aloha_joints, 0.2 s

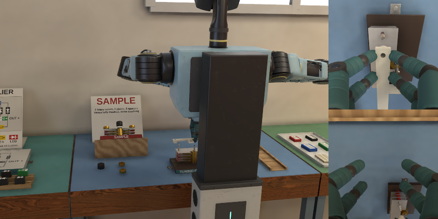R joints 61 76 -78 133 -104 79 56, 344 -241 158, 0 9 -100, -100 -1 0, 50, tips 18 -33 131, 19 33 131, -19 33 131, -19 -33 131. L joints 82 13 -107 116 -105 77 -74, 289 -19 121, 0 0 -100, -100 0 0, 13, tips 19 14 130, 19 -15 130, -19 -15 130, -19 14 130. Torso joints 758. Base. Camera -1187 435 666, 95 -19 -26, -19 -98 2
[1.435, 0.236, -1.867, 2.026, -1.841, 1.337, -1.300, 0.12, 0.019, 0.014, 0.130, 0.019, -0.015, 0.130, -0.019, -0.015, 0.130, -0.019, 0.014, 0.130, 1.060, 1.331, -1.356, 2.318, -1.807, 1.370, 0.979, 0.45, 0.018, -0.033, 0.131, 0.019, 0.033, 0.131, -0.019, 0.033, 0.131, -0.019, -0.033, 0.131, 0.758, 0.000, 0.000, 0.000]

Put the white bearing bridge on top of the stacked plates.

[1.431, 0.214, -1.863, 2.004, -1.836, 1.339, -1.301, 0.00, 0.019, -0.005, 0.120, 0.019, 0.017, 0.111, -0.019, 0.017, 0.112, -0.019, -0.017, 0.110, 1.060, 1.331, -1.356, 2.318, -1.807, 1.370, 0.979, 0.45, 0.018, -0.033, 0.131, 0.019, 0.033, 0.131, -0.019, 0.033, 0.131, -0.019, -0.033, 0.131, 0.758, 0.000, 0.000, 0.000]
